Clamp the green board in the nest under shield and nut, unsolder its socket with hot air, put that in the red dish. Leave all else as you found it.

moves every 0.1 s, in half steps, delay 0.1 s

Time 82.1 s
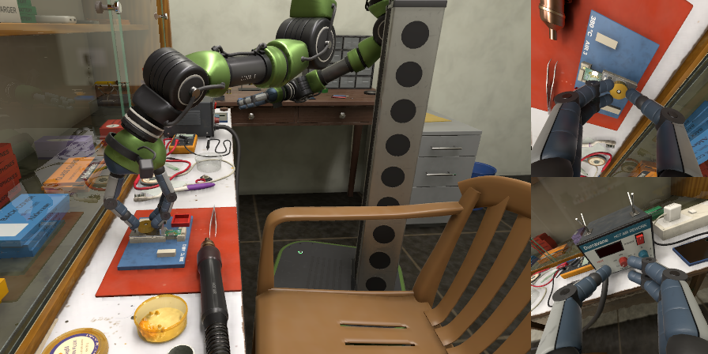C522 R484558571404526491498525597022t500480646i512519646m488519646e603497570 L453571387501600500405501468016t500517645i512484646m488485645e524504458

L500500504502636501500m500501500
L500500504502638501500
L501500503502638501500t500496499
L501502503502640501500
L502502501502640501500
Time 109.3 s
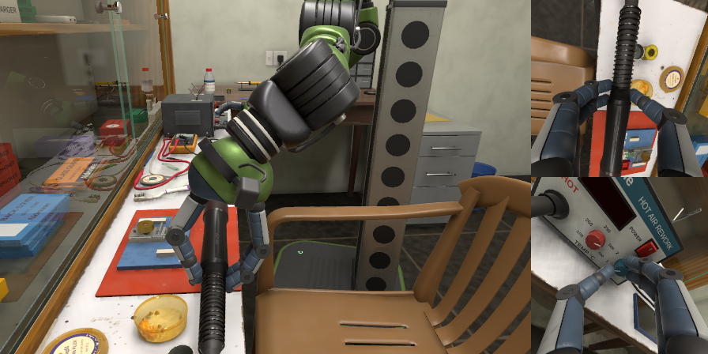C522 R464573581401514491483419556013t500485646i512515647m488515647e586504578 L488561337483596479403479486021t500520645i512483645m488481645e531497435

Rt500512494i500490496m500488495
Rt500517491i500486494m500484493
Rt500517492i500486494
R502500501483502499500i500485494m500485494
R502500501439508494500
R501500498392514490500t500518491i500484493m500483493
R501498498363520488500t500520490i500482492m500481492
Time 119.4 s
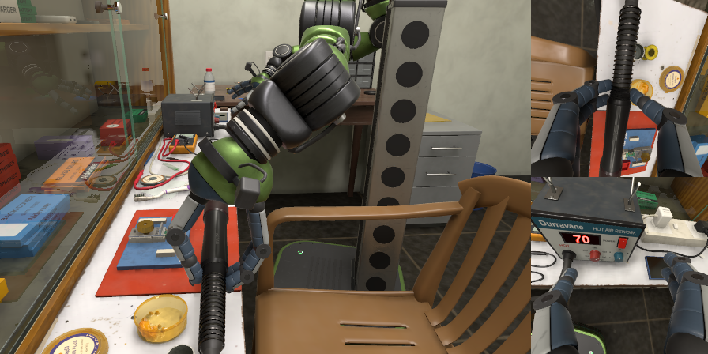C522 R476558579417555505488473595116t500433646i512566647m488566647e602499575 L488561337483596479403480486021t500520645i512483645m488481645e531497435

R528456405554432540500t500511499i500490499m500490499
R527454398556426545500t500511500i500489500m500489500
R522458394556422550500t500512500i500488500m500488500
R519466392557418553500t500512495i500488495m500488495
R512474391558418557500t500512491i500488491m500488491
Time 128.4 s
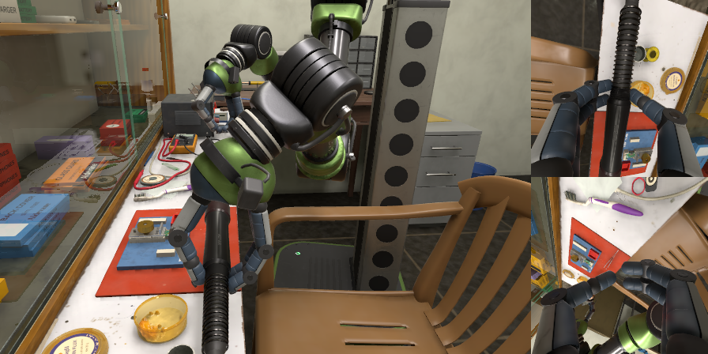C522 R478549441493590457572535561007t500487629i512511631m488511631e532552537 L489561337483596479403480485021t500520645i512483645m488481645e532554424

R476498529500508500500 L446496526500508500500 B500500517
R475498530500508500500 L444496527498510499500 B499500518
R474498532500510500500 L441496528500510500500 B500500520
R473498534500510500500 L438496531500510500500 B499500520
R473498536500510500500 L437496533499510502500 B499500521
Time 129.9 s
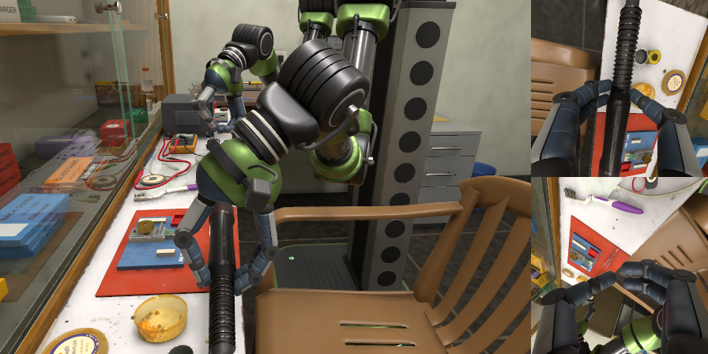C522 R479549440493590457571535561007t500487629i512511631m488511631e526556537 L491561336483596479403480484021t500519645i512483645m488481645e541555421

R464498545500514500500 L418494540500514500500 B500499526
R464498545500514500500 L416496541499514502500 B499499526
R462498544500514500500 L415496542497512501500 B499500526
R464498545500512500500 L417496543497512501500 B499500527
R465498543500512500500 L417498541500512500500 B500500527
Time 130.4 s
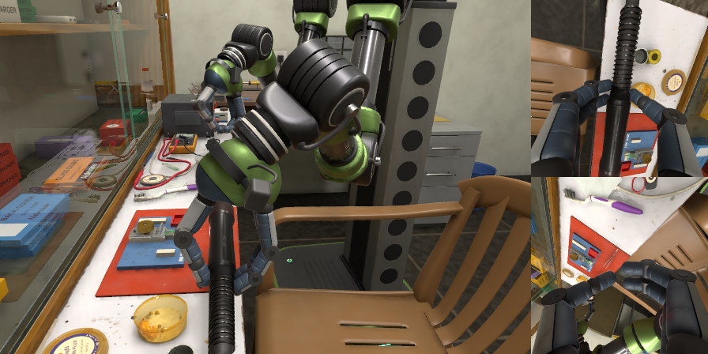C522 R479549440493590457571535561007t500487629i512511631m488511631e524558537 L491561336483596479403480485021t500519645i512483645m488481645e544554420

R464500545500514500500 L416496541500514500500 B499500526
R463498547500514500500 L416494541500514500500 B499500526
R462498544501514503500 L416496541499514502500 B499500526
R464496545499512502500 L417496541499514502500 B500500526
R462500544500512500500 L417496541499512502500 B500500526
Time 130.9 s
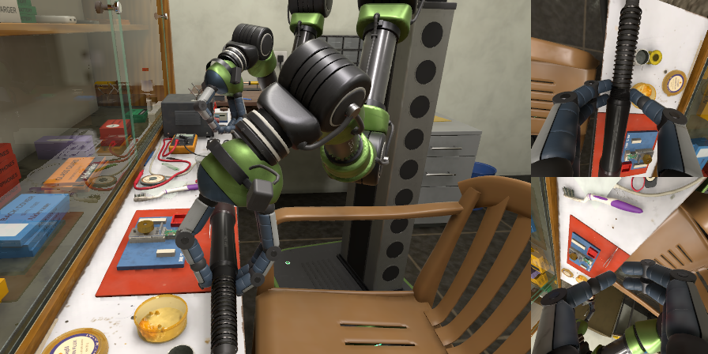C522 R479549440493590457571535561007t500487629i512511631m488511631e522560536 L491561336483596479403480484021t500519645i512483645m488481645e548553419

R465500543500512500500 L418496540498512499500 B499500526
R465498543500512500500 L418494540498512499500 B499500526
R467498542500512500500 L421494539497512501500 B499500525
R465498543500512500500 L421496539499512502500 B500500524
R464500541500512500500 L422498537499512502500 B499500524
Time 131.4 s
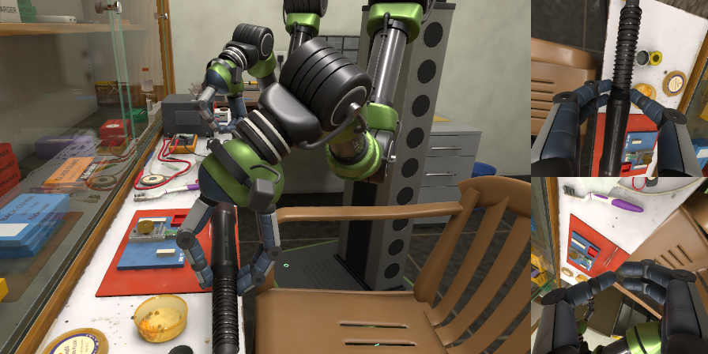C522 R479549440493590456571535561007t500487629i512511631m488511631e521561536 L491561336483596479403480484021t500519645i512483645m488481645e551552419

R466498541500512500500 L424496536500512500500 B499500524
R466498540500512500500 L427496535500512500500 B499500523
R469498539502512501500 L429494536500512500500 B500500522
R467500538502512501500 L429496536497512501500 B500500521
R470498537500510500500 L431496535497510501500 B500500521
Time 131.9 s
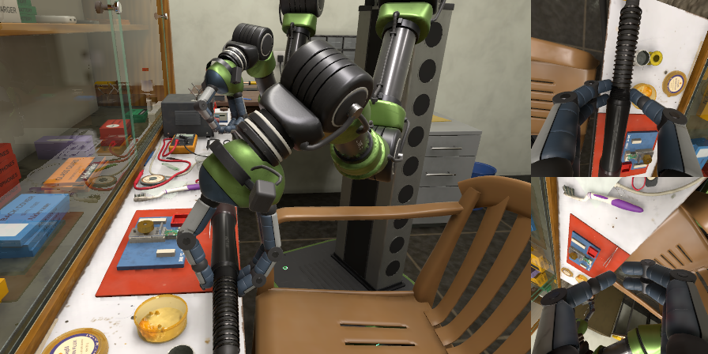C522 R479549440493590457571535561007t500487629i512511631m488511631e519562535 L491561336483596479403480484021t500519645i512483645m488481645e554551418

R471498535499510502500 L435496532497510501500 B499500520
R473498534499510502500 L438494531500510500500 B499500520
R474498532500510500500 L440494530500510500500 B499500519
R474498532500510500500 L443496529500510500500 B500500518
R475498530500508500500 L444498527500508500500 B500500517
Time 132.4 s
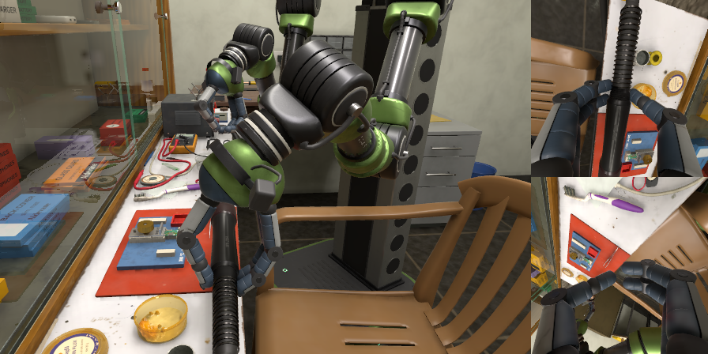C522 R479549440493590457571535561007t500487629i512511631m488511631e518563534 L492561336483596479403480484021t500519645i512483645m488481645e556549418

R476498529500508500500 L446496526499508502500 B500500516
R479498528500508500500 L449496525497508501500 B499500515
R479498526500508500500 L454494523497508501500 B499500514
R482500525500506500500 L457496522 B499500513
R483498523500506500500 L460494519500506500500 B500500512
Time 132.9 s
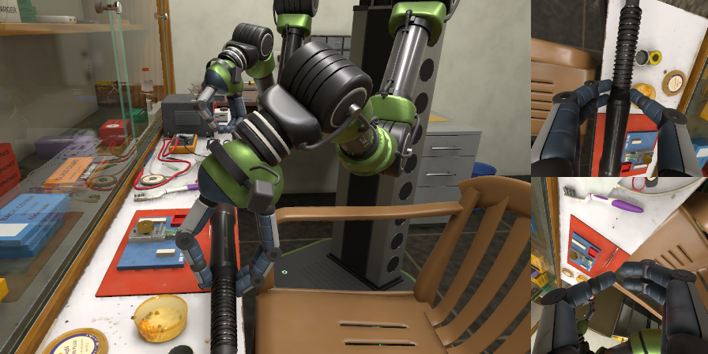C522 R479549440493590457571535561007t500487629i512511631m488511631e517564534 L491561336483596479403479485021t500519645i512483645m488481645e557548418

R484500521500506500500 L463496518500506500500 B500500511
R485498519 L467496516 B500500510
R486498516500504500500 L471496515498504499500 B500499509
R489498515500504500500 L475496515498504499500 B500499508
R489498515 L478494514 B500500507
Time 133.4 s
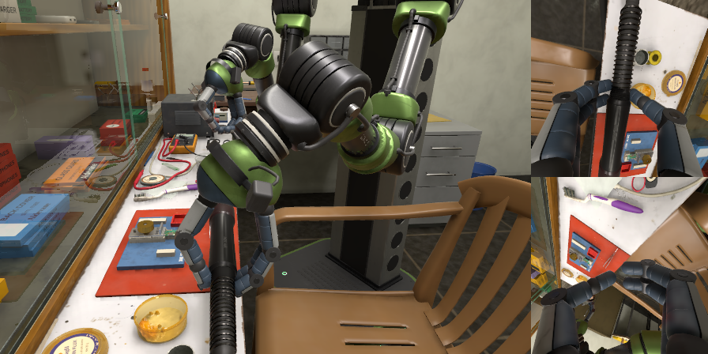C522 R479549440493590457571535561007t500487629i512511631m488511631e516565533 L491561336483596479403480484021t500519645i512483645m488481645e558547418

R492500514 L482496511499504502500 B500501506
R496498509499502502500 L485496509 B500500504
R497498507 L490496507 B499500503
L492496507
R498498505500502500500 B500500501
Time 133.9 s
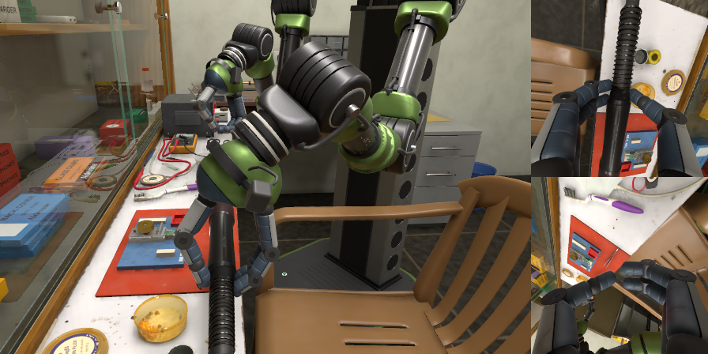C522 R479549440493590457571535561007t500487629i512511631m488511631e516565533 L491561336482596479403479485021t500519645i512483645m488481645e559546418

L498496504
R499500502
hold
hold
hold
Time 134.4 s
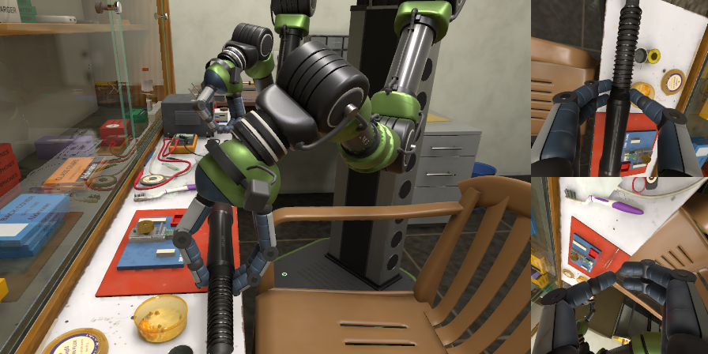C522 R479549440492590457571535561007t500487629i512511631m488511631e516565533 L490561336482596479403479484021t500519645i512483645m488481645e559546418

hold
hold
hold
hold
hold
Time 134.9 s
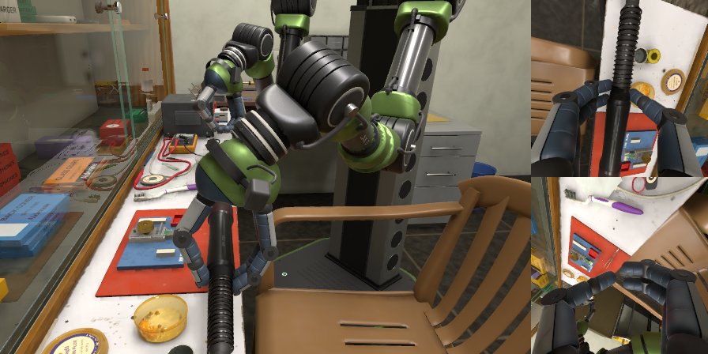C522 R479549440492590457571535561007t500487629i512511631m488511631e516565533 L490561336482596479403479484021t500519645i512483645m488481645e559546418

R501502494503500499500 L498490505493500506500
R500506480505498498500 L493486510483502512500
R499514460510496493500 L489480515473504521500
R498520442513496491500 L486474516466504526500
R499526429517496488500 L484472517463504529500
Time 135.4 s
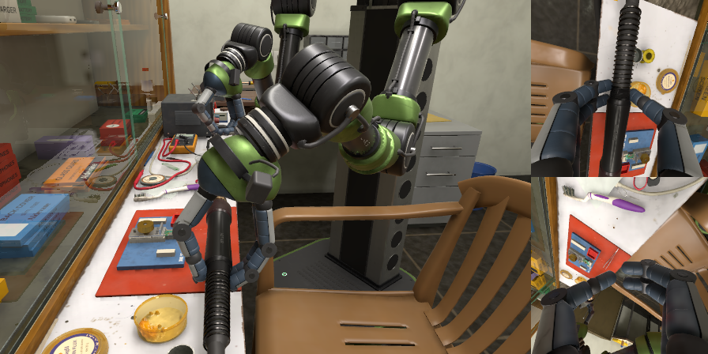C522 R479550437494591459571532562007t500487629i512511631m488511631e515564530 L489560337477593473405473487021t500519645i512483645m488481645e560549421

R500528423518494489500 L484470517462504531500
R498528422518494489500 L483470519462504531500
R498528422518494489500 L483470519461506533500
R498528422518494489500 L483472519461506533500
R498528422518494489500 L483472519459506532500
